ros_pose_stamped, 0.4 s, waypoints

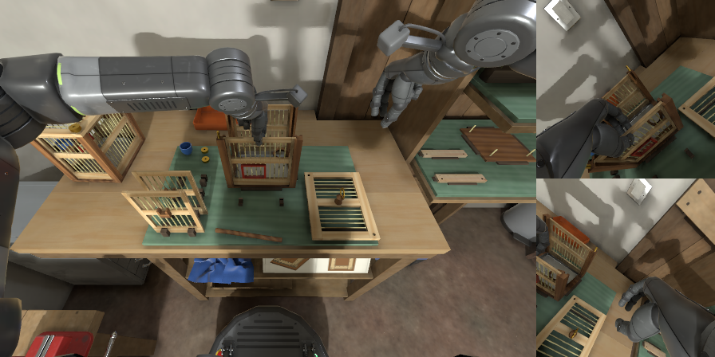R 460 -231 1123, 0 0 -100, 100 0 0, 20, tips 15 29 124, 24 64 125, 6 64 125, -10 40 66, -21 39 60. L 498 23 1027, -3 -2 -100, -99 15 2, 2, tips 17 -40 124, 21 -59 124, 3 -56 122, -10 -40 66, -21 -39 59. Base. Head 0 50. Camera 82 -1 1397, 62 0 -78, 0 -100 0
right_pose: {position: {x: 0.4603, y: -0.2310, z: 1.1231}, orientation: {x: -0.705, y: -0.709, z: 0.000, w: 0.002}}
right_gripper: {position: 0.0198}
right_thumb: {thumb_x: 0.0152, thumb_y: 0.0293, thumb_z: 0.1245}
right_index: {index_x: 0.0241, index_y: 0.0640, index_z: 0.1250}
right_middle: {middle_x: 0.0063, middle_y: 0.0642, middle_z: 0.1251}
right_ring: {ring_x: -0.0099, ring_y: 0.0398, ring_z: 0.0659}
right_little: {little_x: -0.0211, little_y: 0.0390, little_z: 0.0596}
left_pose: {position: {x: 0.4976, y: 0.0227, z: 1.0268}, orientation: {x: 0.653, y: -0.757, z: -0.002, w: 0.016}}
left_gripper: {position: 0.0021}
left_thumb: {thumb_x: 0.0170, thumb_y: -0.0403, thumb_z: 0.1235}
left_index: {index_x: 0.0213, index_y: -0.0586, index_z: 0.1236}
left_middle: {middle_x: 0.0032, middle_y: -0.0563, middle_z: 0.1222}
left_ring: {ring_x: -0.0098, ring_y: -0.0401, ring_z: 0.0662}
left_little: {little_x: -0.0215, little_y: -0.0390, little_z: 0.0594}
base: {forward: 0.0000, left: 0.0000, turn_left: 0.000}
head: {pan: 0.001, tilt: 0.874}

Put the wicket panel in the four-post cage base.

right_gripper: {position: 0.0197}
right_thumb: {thumb_x: 0.0152, thumb_y: 0.0298, thumb_z: 0.1243}
right_index: {index_x: 0.0230, index_y: 0.0641, index_z: 0.1250}
right_middle: {middle_x: 0.0066, middle_y: 0.0643, middle_z: 0.1253}
right_ring: {ring_x: -0.0100, ring_y: 0.0399, ring_z: 0.0661}
right_little: {little_x: -0.0215, little_y: 0.0390, little_z: 0.0596}
left_pose: {position: {x: 0.4976, y: 0.0227, z: 1.0648}, orientation: {x: 0.653, y: -0.757, z: -0.002, w: 0.016}}
left_gripper: {position: 0.0093}
left_thumb: {thumb_x: 0.0165, thumb_y: -0.0352, thumb_z: 0.1237}
left_index: {index_x: 0.0213, index_y: -0.0626, index_z: 0.1242}
left_middle: {middle_x: 0.0032, middle_y: -0.0602, middle_z: 0.1228}
left_ring: {ring_x: -0.0098, ring_y: -0.0402, ring_z: 0.0666}
left_little: {little_x: -0.0211, little_y: -0.0391, little_z: 0.0589}
base: {forward: -0.0001, left: 0.0007, turn_left: 0.001}
